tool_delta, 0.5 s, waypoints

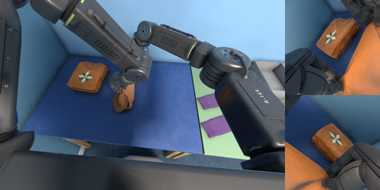R -75 427 447, -1 100 0, -100 -1 7, 0, tips 15 30 105, 18 44 106, 2 42 107, -10 36 101, -23 40 92. L -88 426 313, 0 100 0, 88 0 -47, 0, tips 15 -31 105, 18 -44 106, 4 -42 106, -11 -38 102, -23 -40 92. Base. Head 4 57. Camera 1376, 0 84 54, 100 0 0

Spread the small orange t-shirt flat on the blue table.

R501463544500500500499t504538477i496474486m502486492r500498499l500500500 L513533544500500500500t504461476i496526486m500512493r500500500l500500500 B500500500
